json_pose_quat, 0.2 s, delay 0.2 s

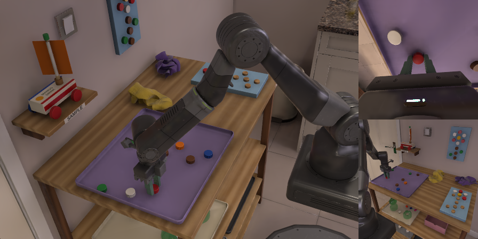R 543 300 861, 0 0 -100, -5 -100 0, 30. Base. Camera 60 966 1750, 39 -69 -61, -89 -45 -6
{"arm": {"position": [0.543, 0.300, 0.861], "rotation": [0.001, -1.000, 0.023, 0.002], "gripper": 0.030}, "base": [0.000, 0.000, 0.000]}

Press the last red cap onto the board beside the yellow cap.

{"arm": {"position": [0.542, 0.299, 0.863], "gripper": 0.000}}
